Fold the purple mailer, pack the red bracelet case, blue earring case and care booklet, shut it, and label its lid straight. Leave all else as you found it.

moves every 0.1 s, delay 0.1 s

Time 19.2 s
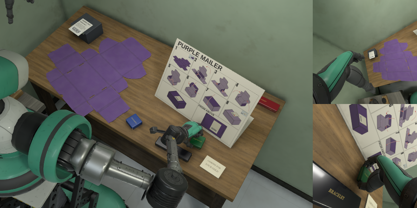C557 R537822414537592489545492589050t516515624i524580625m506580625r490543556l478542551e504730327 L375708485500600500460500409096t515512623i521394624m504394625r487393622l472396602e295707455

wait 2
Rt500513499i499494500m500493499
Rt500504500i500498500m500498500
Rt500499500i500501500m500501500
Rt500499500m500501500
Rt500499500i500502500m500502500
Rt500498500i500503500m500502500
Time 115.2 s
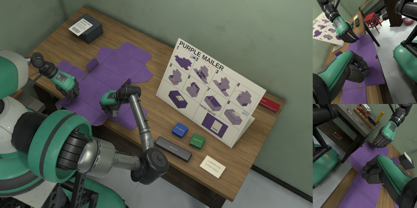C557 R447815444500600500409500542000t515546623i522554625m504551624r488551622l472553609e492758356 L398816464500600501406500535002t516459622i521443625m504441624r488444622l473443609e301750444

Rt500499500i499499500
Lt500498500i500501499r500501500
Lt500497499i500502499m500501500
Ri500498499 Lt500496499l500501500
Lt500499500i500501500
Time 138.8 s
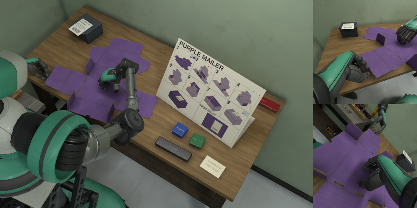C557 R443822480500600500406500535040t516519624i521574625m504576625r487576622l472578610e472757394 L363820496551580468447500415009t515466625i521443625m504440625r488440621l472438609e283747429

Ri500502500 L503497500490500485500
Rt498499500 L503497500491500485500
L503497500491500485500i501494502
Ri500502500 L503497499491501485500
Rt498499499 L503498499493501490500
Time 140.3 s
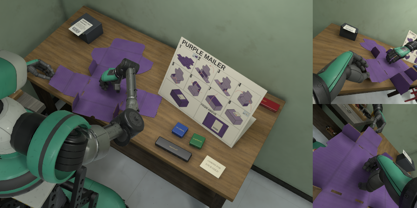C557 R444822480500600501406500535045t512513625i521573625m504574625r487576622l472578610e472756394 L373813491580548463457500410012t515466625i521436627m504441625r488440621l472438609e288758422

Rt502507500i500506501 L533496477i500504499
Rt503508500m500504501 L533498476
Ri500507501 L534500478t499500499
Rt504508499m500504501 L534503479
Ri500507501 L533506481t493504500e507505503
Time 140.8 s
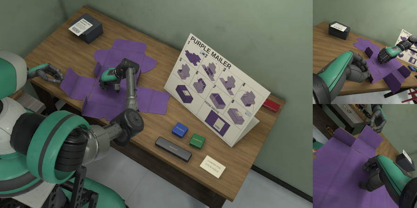C557 R444822480500600501406500535043t512516625i521574625m504575625r487576622l472578610e472756394 L388808481580547463458500409007t521462623i522439626m504441625r488440621l472438609e286756420

Rt504507499 L530509482t492506502e507505505
Ri500508500 L519510487499500501500t498501500i497507498m500501500e505504504
Rt502502500 Lt502492498i497512497m500502499e502502501
Rt502501500 L499507497t502499500i497510497m500500501
Rt502500500 Li497511497m500499500
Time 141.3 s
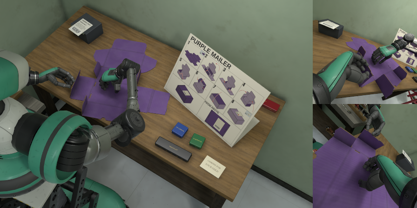C557 R444822480499600501406499535041t516522624i521579625m504576625r487576622l472578610e472757393 L398809477581546464458502409009t515462623i524433627m504442625r488440621l472438609e289758422

Rt501500500i500502500 Li497512497
Rt501499501i501501501m500503501 Li497514496
Li496516496
Ri500501501 L494502499i496517495
Rt501499500i500501500 L489497500i496518495
Rt500498500i500501500 L483494501i498518494
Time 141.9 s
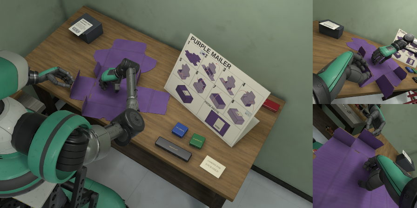C557 R444822480500600501406499535042t516520625i521577626m504576626r487576622l472578610e472757394 L397808477581546464458502409012t515465624i522435627m504441625r488440621l472438609e289758422

Ri499500500 L480492502i499515495
L478491503m500499501
L478491503i500506497
Rt499498500i500499500 L486494503i500502499
L495498502i501491503
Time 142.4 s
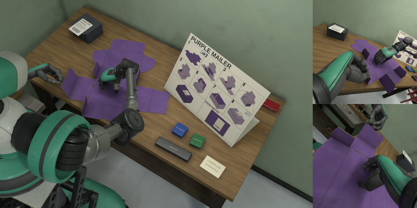C557 R443822480499600500406499535042t516519624i521577626m504576625r487576622l472578610e472757394 L387803478580547463458500409004t515465624i520452621m504441625r488440621l472438609e282752420

Rt499498500m500501501 Li501490504
Rt498498500i499498500 Li501492503
L501500501500501501500t500502500i501495501m500499500r500499500l500499500
L504496497503505505500
Rt498498500m500502500 L509492492506509509500t500502500i500497500m500498500r500498500l500498500
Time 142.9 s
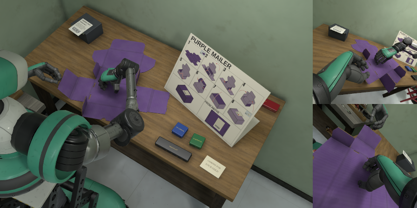C557 R443822480499600501406499535042t516518624i521576626m504575625r487576622l472578610e472757394 L385803479580548462457500410010t515466624i521441625m504440625r488440621l472438609e281751420

L511491490508511512500
Rt497498501i500498500 L511491489509512512500t500502500i500498500m500498500r500498500l500498500
L511491489509512512500
L511491489509513511500t500502500i500498500m500498500r500498500l500498500
Rt497498500i500497499m500499500 L511493490510513510500
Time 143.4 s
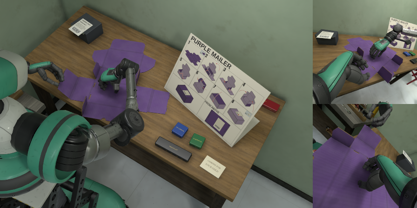C557 R443822480499600500406499535043t516519625i521576626m504577625r487576622l472578610e472757394 L390799473560567457440502420016t515469624i521438625m504438625r488437621l472435609e280740430

L512495490510514509500t500502500i500498500m500498500r500498500l501498500
Rm500498500 L513497491510514508500
Rt496498500i500500501 L514498491510515507500t500502500i500498500m500498500r500498500l500498500
Ri500501501 L514499492510515505500
Ri500502500 L514499492510516504500t500502500i500498500m500498500r500498500l500498500
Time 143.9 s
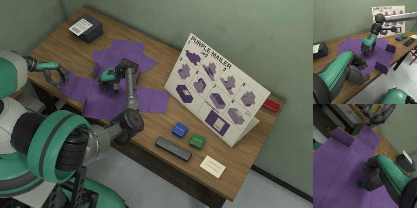C557 R443822480500600500406500535042t516518624i521574625m504577625r487576622l472578610e472757394 L395797467537583459421505438021t515471624i521435625m504435625r488434621l473432609e284741436

Ri500502500m500498500 L513500492510516504500
Ri500502500 L513501492510516504500t500502500i500498500m500498500r500498500l500498500
L513503492510516503500
Rt496498500 L514503493510516502500t500502500i500498500m500498500r500498500l500498500
Ri500502500 L514503493509516502500i500499500r500499500
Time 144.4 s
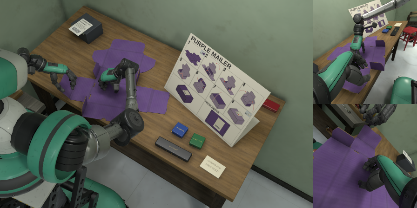C557 R443822480500600500406500535042t516518624i521574625m504576625r487576622l472578610e472757394 L401798463520592467407508465026t515474624i521432625m504432625r488432622l472430609e292746440

Rt495498500i500502501 L513503493509516502500t500502500i500499500m500498500r500499500l500498500
Rm500498501 L513502493510516502500r500499500
Ri500502501 L513503493510516502500t500502500i500498500r500498500l500498500
L513503493509516502500m500499500l500499500
L513503493509516502500t501502500i500498500m500498500r500498500l500499500
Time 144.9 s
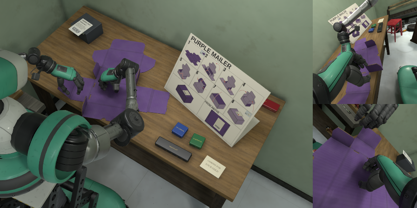C557 R443822480499600501406499535042t514518624i521575626m504575625r487576622l472578610e472757394 L407800459508598480400508496031t514476624i521430625m504430625r488430622l472427609e300750444

Rt498498500i500503500 L513503492510517502500l500499500e517501509
L512504492510517502500t500502500i500499500l500498500
Rm500499500 L511508493509514502500
Rt499498500 L510513494507512502500
L507510497504508501500
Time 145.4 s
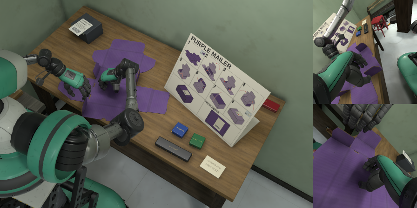C557 R443822480499600501406499535043t514518624i521576625m504575625r487576622l472578610e471756394 L413802455501600496404502527035t515478624i521428625m504428625r488428622l472425609e309752448

hold
Rt499499501
Rt500499501
L500501501
Ri500501500 L500506505
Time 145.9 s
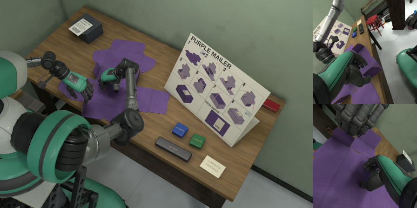C557 R443822480500600501406500535042t514518625i521576625m504575625r487576622l472578610e471756394 L414805454500600500406500533035t515479624i521428625m504428625r488428622l472425609e312753448

L499511510
Rt500498500i499500500 L499515508
L500518504
Rt501498500 L501520501
L501519500
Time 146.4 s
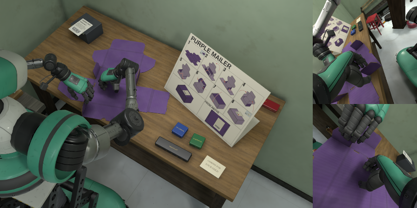C557 R443822480500600501406500535042t514518624i521576625m504575625r487576622l472578610e471756394 L414812457500600500406500533035t515479624i521428625m504428625r488428622l472425609e312754447

Ri500499500 L501512500
hold
Rm499500500
Rm499500500 L500500501
Rt502499500
Rm500501500
R503503498i500498500m501501500 Lm500501500r500502500l500503500
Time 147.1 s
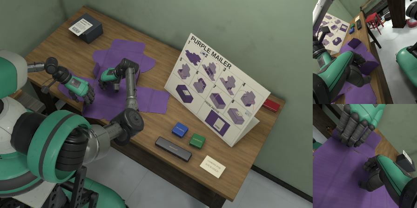C557 R443822480500600501406499535042t514518624i521576625m503575625r487576622l472578610e471756394 L414816457500600500406500533035t515479624i521428625m504428625r488428622l472425609e313756446

R503495498 Lt501492499i500504499m500503499
R502485499t501499501 Lt500499500i500501500m500502500l500501500
R500478500t499500500 Lt500497500i500504500m500504500r500503500l500503500
R500481500t499501500i500501500 Lt501489498i499506499m500503499
R500490500 Lt500501501i500501500m500501500r500501500l500502500
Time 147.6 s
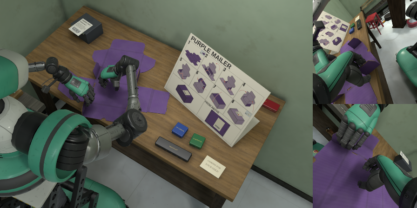C557 R444816480500600500406500535043t515517625i521574625m504575625r487576622l472578610e474756392 L414816457500600500406500533028t515475624i521432625m504432625r488431622l472429609e313756446

R500497500 Lt500497500i500501500m500502500r500501500
Lt501485495i500509498m500506499
Lt500499500i500502500m500503500r500503500l500503500
L500500500t500495499i500502500m500501500
Lt499508503i500497502m500500501l500502500
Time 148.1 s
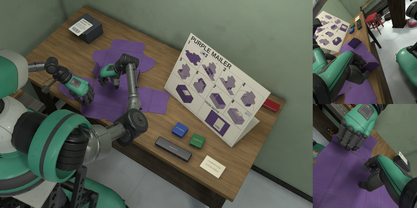C557 R444814480500600500406500535043t515518624i521575625m504575625r487576622l472578610e475755392 L414816457500600500406500533013t516465622i521438624m504437625r488434622l472431609e313756446

Lt500501500i500500501r500503500l500503500
Lt501484494i500509497m500506498r500503500
Lt500500501i500502500m500501500
Lt501491497i500506498m500503499
Lt501489496i499508498m500503499r500505500l501505500
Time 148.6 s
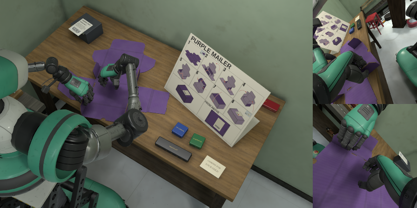C557 R444814480500600500406500535043t515518624i521575625m504575625r487576622l472578610e475755392 L414816457500600500406500533006t516461622i521440624m504439624r488437622l472435609e313756446

Lt503479490i499513495m501507497r500503500l501503500
Lt503478489i499514494m501507497r500505500l500505500
Lt504475485i499519491m500507497
Lt504474485i499520490m500507497
L500500500t504474485i501522490m500509497r500502500l500503500
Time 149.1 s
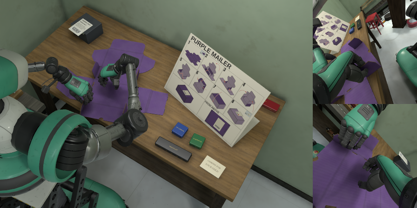C557 R444814480500600500406500535043t515518624i521575625m504575625r487576622l472578610e475755392 L414816457500600500406500533000t515454619i517442624m504443623r488443622l472441609e313756446

Lt504474484i499523489m501510496r500503500
Lt501473484i493522490
Lt501472484i496524489m501512495r501507497l500502500
hold
hold
